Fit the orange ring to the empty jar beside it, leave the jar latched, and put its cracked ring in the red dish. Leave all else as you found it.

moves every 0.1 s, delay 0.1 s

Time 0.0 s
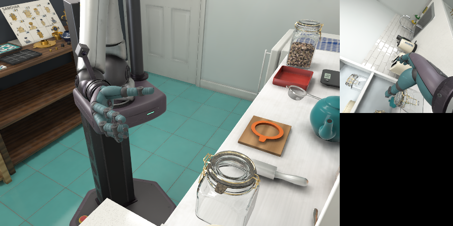C532 R482570368590483460461507408096t515488623i521606624m504606625r487607622l472604602e451507462

hold
Rm500498500
Ri498500500m500481499r500489501l500498501
Ri496500500m500456485r500458494l502476507
Ri495500500m502445462r502437467l506446496
Rm502459456r503449447l507439468
Ri498500500m502482469r502476456l505461455
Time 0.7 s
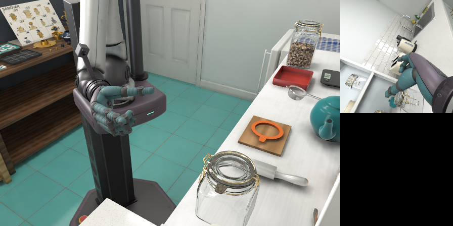C532 R482570368590483460461507408076t515488623i517605624m505553600r488550603l476563606e451507462

Rr501496479l501489465
Rm500499494l500501483
Rt500501500i500499500m500500495r500501495
R507500503500497501500t500511501i500489501r500501496l501500497
R519501508501493504500t500514501i500488501
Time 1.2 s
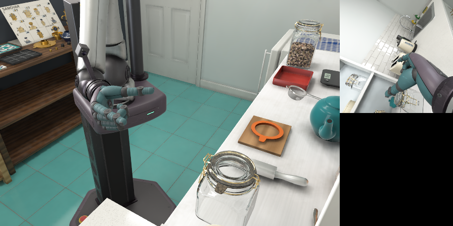C532 R482570368590483460461507408070t515489623i516604624m506544575r490540568l478539560e451507462

R537502516502486507500t500514499i499485495
R554503524502480511500t500511493i500486488
R565505532503475514500t500513485i500486483
R570506538503473516500t500511485i501490488
R568508544504472516500t501511489i501492494
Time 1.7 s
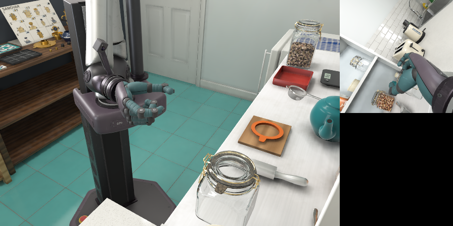C532 R501571376598495482482506402034t516512614i515578611m506544574r490540566l479539560e451507467

R565508549503471516500t501505495i501497499
R560509555503470517500t501505498
R556510560504470517500t500506498i500497498m500500498r500500498l500500498
R547509557503473516500t500501499i500497499m500500499r500500499l500500499
R537508549503478513500t500503499i501494498m500500498r500501498l500500498
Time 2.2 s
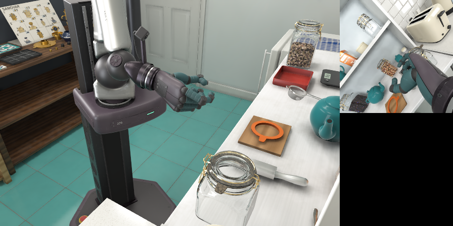C532 R526576398596517522521512403021t516522606i517572607m506544573r490540565l479539559e451508475

R524505534502484509500t500497501i500501501m500500501r500500501l500500501
R513503519501491505500t500502500i500498500m500500501r500501500l500500501
Rt500499501i499503502r500500501
Rm500500501
hold
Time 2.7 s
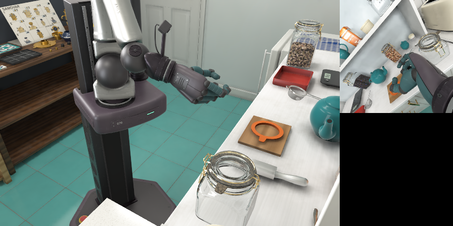C532 R535578410588526539536517408020t516523606i517571608m506544574r490541565l479539559e449508478

Rt500499500i500501500
hold
hold
R498499499
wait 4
R499497500
R499491500e502492501
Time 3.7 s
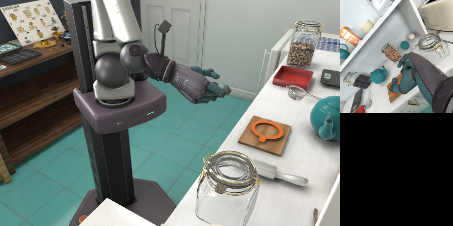C532 R534578410588526539536517408021t516522606i517572608m506544574r490540566l479539559e449508478

R499482500e502483501
R499473500e502475503
R499467500e500473504
R499467500e500472504
R499469500e500472502
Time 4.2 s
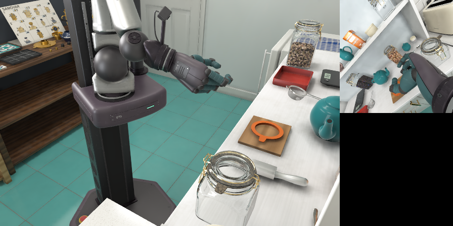C532 R534569410588526539536517408021t516522606i517572608m506544574r490540566l479539559e450502479

R499470500e500472501
R499472500e500472499
R499474500e500471498
R499479500e501471493
hold
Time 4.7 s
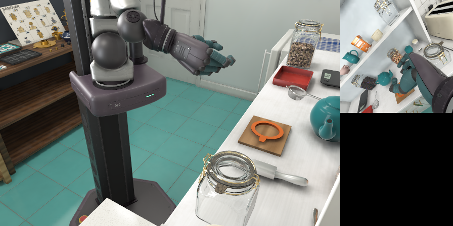C532 R535558410588526539536517408021t516522606i517572608m506544574r490540566l479539559e450491480

hold
hold
hold
B500501500
B497508500
B493522500
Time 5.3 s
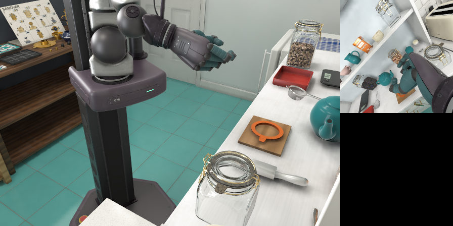C532 R535556410588526539536517408021t516522606i517572608m506544574r490540566l479539559e450486478

B487537500
B484548500
B482554500
B482553500
B484547500
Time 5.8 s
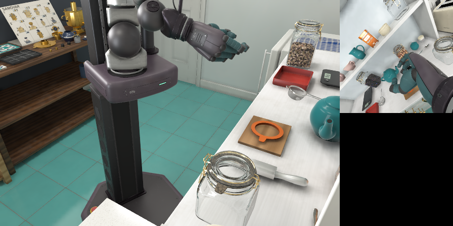C532 R547556426588526539536517408021t516521606i517572608m506544574r490540566l479539559e463486494

B487537500
B492523500
R497499497
hold
hold
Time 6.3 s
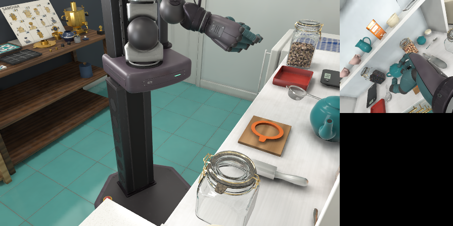C532 R559555441588526539536517408021t516521606i517572608m506544574r490540566l479539559e474486508

hold
hold
hold
hold
hold
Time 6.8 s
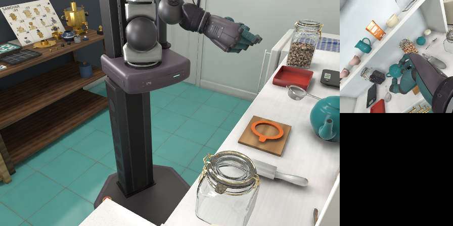C532 R558555440588526539536517408021t516521606i517572608m506544574r490540566l479539559e473486508

R495505489500504502500
R491511476499508505500
R484520458498514508500
R478527445497518511500
R471532438497521513500
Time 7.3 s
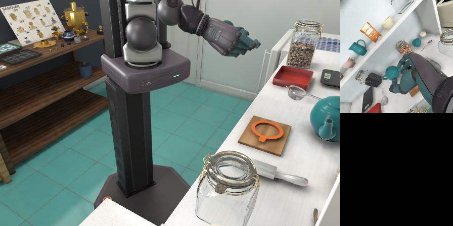C532 R556558433590530533529517406021t516521606i517572608m506544574r490540566l479539559e474485505

R466533435497522514500
R462533436497523515500
R458533438497523515500
R454532441497523515500
R450531443497522514500
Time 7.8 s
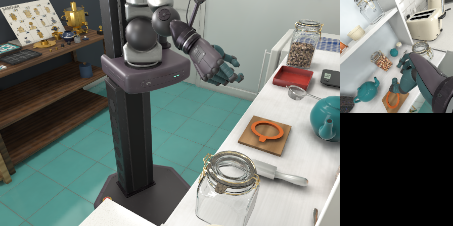C532 R543572407588547504497516401022t516521606i517572608m506544574r490540566l479539559e475485492

R446530446497522514500
R443529448497522514500
R441528452497523514500
R440527455497522514500
R446523463497519512500
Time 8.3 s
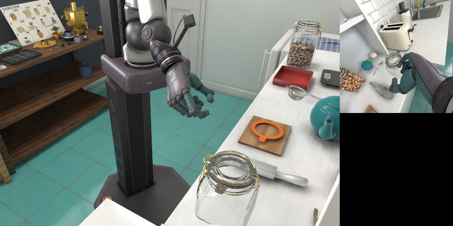C532 R521585384575563477465508407022t516521606i517572608m506544574r490540566l479539559e476486478

R456518471498515510500
R471511483498510507500
hold
hold
hold
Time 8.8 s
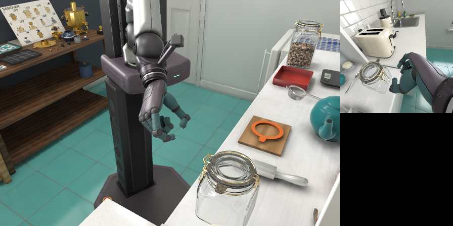C532 R505592373560571463447501415022t516521606i517572608m506544574r490540566l479539559e480488470

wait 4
R500499501
hold
hold
R502507500499500497500
R504517498497500494500
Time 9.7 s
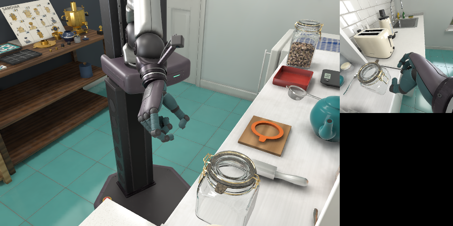C532 R504592373560571462446500416022t516521606i517572608m506544574r490540566l479539559e481488470

R508531496494500491500
R510541493492500488500
R513548493491500486500
R514549493491500485500
R514545493491501485500
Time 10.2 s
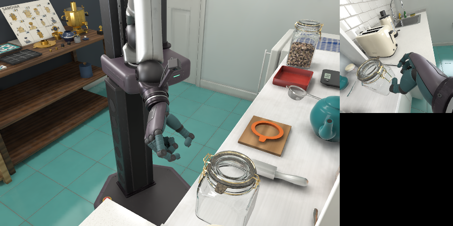C532 R509606370569558457447500415022t516521606i517572608m506544574r490540566l479539559e483495453

R515537493492500487500
R513527493494500490500
R511518494496500493500
hold
R503504499
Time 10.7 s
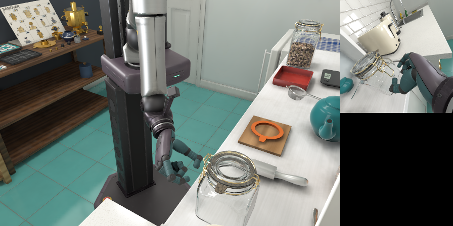C532 R514618367576543452447500416022t516521606i517572608m506544574r490540566l479539559e486512432

hold
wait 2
R501500500
R503500498
R506501496
R508502495
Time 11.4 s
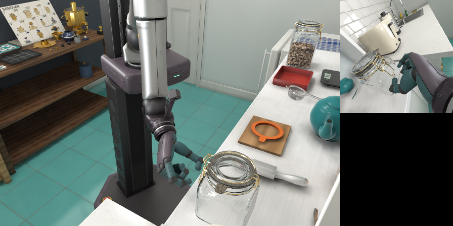C532 R515619366577542452446500416022t516521606i517572608m506544574r490540566l479539559e487514430

R510502495
R510502495
R509502495
R507502496
hold
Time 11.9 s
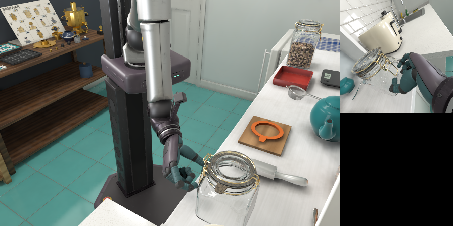C532 R519620364577542452447500416022t516521606i517572608m506544574r490540566l479539559e489515429

hold
hold
hold
hold
Rt501505500i501495500
hold
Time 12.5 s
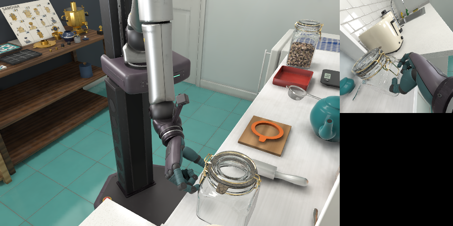C532 R520620363576542452446500416021t516522606i517572608m506544574r490540566l479539559e489516429

Ri501495500
Rt500502500i500495500
Ri500495500
Rt500502500i500495500
Rt500501500i500499500
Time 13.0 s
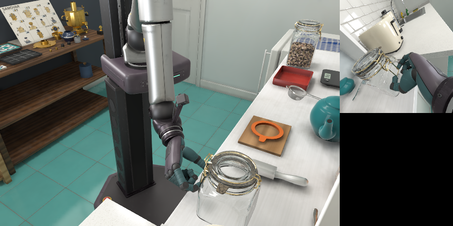C532 R520620363576542452446500416013t517527607i517565608m506544574r490540566l479539559e489516429

Rt500506497i501493496m500500499r500500499l500500499
Rt501514493i503486492m500500497r500500497l501500497
Rt502520491i504481489
Rt502518492m500500497r500500497l501501497
Rt502516493i502486493m500500497r500500497l501500498
Rt503511496i502490497m500500497l500500498
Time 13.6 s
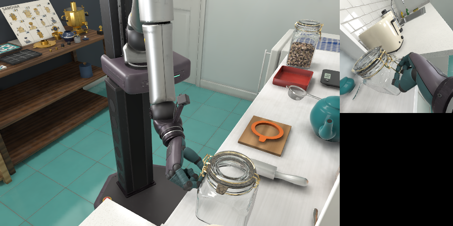C532 R521621363577543452447500415000t517539601i520552602m506543571r490540563l479539556e489516429

Rm500500497r500500497l500500498
Rt502511495i501489496m500500497l500500498
Rt502513493i502488494m500500497r500501497l500501498
Rt499496503i501493500m500500501r500500501l501500500
Rt498484512i501491492m500500501r500500501
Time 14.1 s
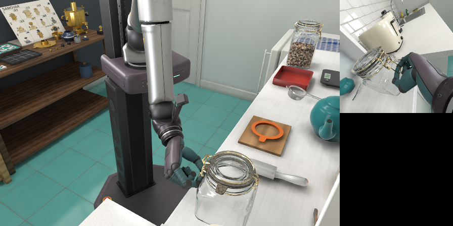C532 R520620363577542451446500416000t518540604i520551605m506544566r490540559l479540553e489516429

Ri500491492
Rt497485510i499491491
Rt492485509i498492491
Rt489484507i497493491
Rt488484505i498493490
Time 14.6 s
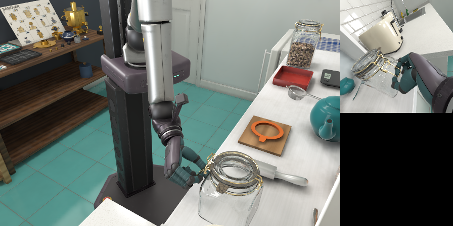C532 R520620363577542452447500415002t513525615i520540597m506544567r491540560l479540554e489515429

Rt490485502i500494490
Rt496493502i501495491
Rt504505502i501498493
Rt508517502i501500495
Rt507520501i500501496
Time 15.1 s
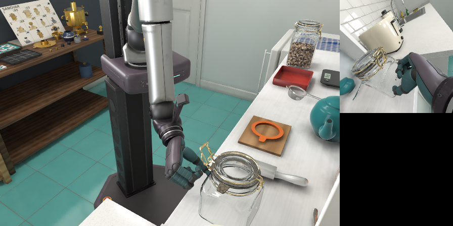C532 R520620363577542452446500416014t501508621i519531582m506544567r491540560l479540554e489516429

Rt504525499i500502496
Rt501527495i500502496
Rt501522495i501502496
Rt500512496i501502496
R495497507500503501500
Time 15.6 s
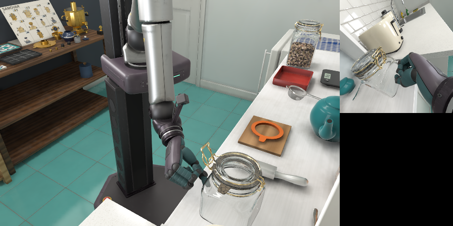C532 R520620363577542452446500416000t506543619i519534575m506544567r491540560l479540554e489516429

R490494515501507503500
R489493517502507503500t500501500
hold
hold
R498499502500501500500
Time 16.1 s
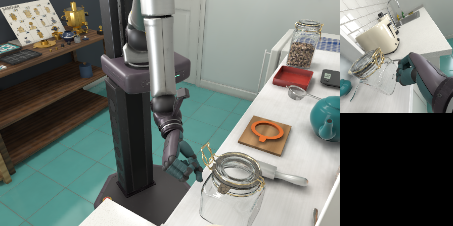C532 R518619367572545448441500419000t505546618i520536573m506544567r491540560l480540554e490512432

hold
hold
Rt502501500i499499501
Rt500493503i500499517m500500501
Rt502479507i500515543m500500503r500500501l500500501
Rt503464508i499544552m500500505r500500503l500500502
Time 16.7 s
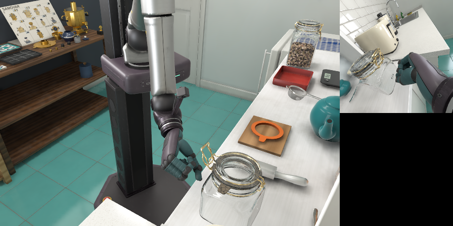C532 R517619367572545447441500420000t505544619i520535576m506544567r491540560l480540554e490512433

Rt506458503i497565533m500500506r499500504l500499503
Rt507465499i496548510r499500504l500499503
Rt507477496i496526497r500501503
Ri498512497r500500502l500500502
Rr500500502
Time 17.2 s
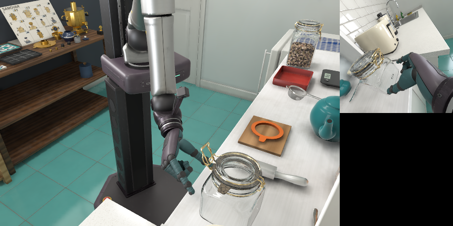C532 R517619367572545447441500420063t513493624i517599626m506543574r490540564l479539557e490512433

Ri499506498
Rl500500501
R498490503503500504500t500516502i499488501
R494472508509500513500t500518502i500488502
R492455514514500521500i500487501
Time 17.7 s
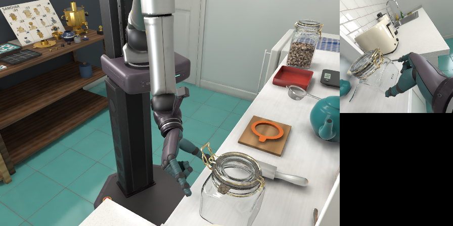C532 R517618367571546447441500420066t515491623i515602625m506544574r490540566l478539559e490511433

R493448518517500524500t500511500i500490500
R494449518517500524500t500511500i500490500
R499459514515500519500t500512500i500490500
R503470510511500513500t500510500i500490500
R504481506508500508500t500509500i500489500
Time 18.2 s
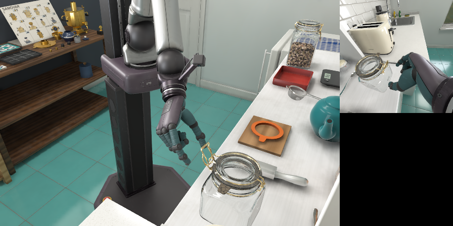C532 R513602373553575459440499420034t515514625i515583626m506544574r490540566l478539559e492492464

R504486504506500507500t500501499i500496499
R503489503506500506500t501513497i501485497m500500498r500500498l501501499
R502491504506500507500t500501499i500496499m500500501r500500499l500501500
R504486503505499506500t501512498i501486498m500500499r500500498l500501499
R505483502503499506500t500498501i500502501m500500501r500500501l500500501e564524536
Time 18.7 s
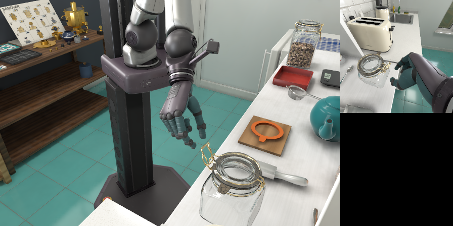C532 R515596375544584468440501420013t515527623i516567624m506543573r490540565l479539559e503491477

R506480501503499506500t501509498i501492498m500500498r500500499l501500499e564530535
R512484498505500509500t499494501i499507501m500500501r500500501l501499501e569541529
R517489494507500511500i499506501e569550520
R517498492507500511500l500500501e555545509
R511507494505501508500t500497501e535533500
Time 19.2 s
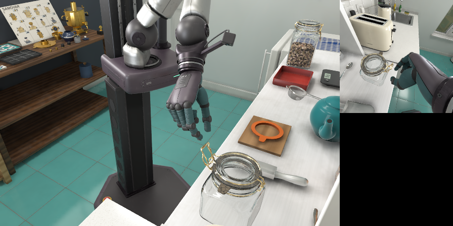C532 R519591375536590475441501419014t515526623i515567625m506543574r490540566l479539559e529504488

R503513498e516517496
R497516501
R493516504501500501500
R491514505501500502500
R493508504502500502500
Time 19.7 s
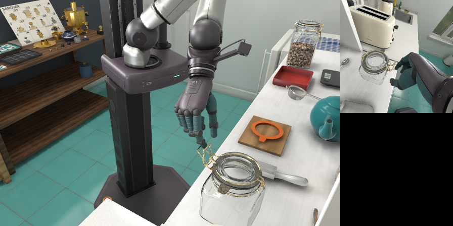C532 R521596374529593479440500420018t515523624i515570625m506543574r490540566l479539560e538512488

R496501502502500503500
R502489498504500505500
R506479495505500509500
R510475492504501517500
R513478490500503524500
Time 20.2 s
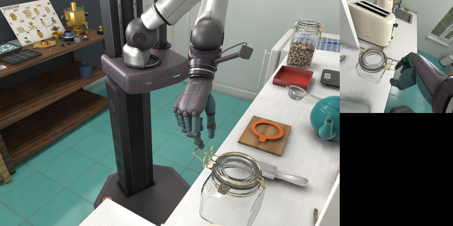C532 R520595375523596483440500420018t515523624i515570625m506543574r490540566l479539560e541516488

R516485489495505530500
R517492489491505534500
R517496489488505536500
R516499489488505535500e528598504
R512500491490504526500e517575500
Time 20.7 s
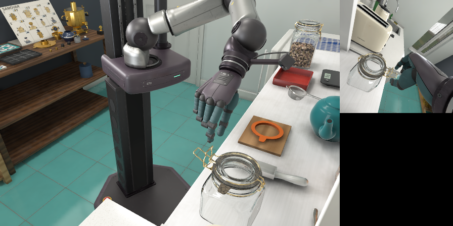C532 R525589370483596477441472424018t515523624i515570625m506543574r490540566l479539560e558544492

hold
R501500498
hold
hold
hold
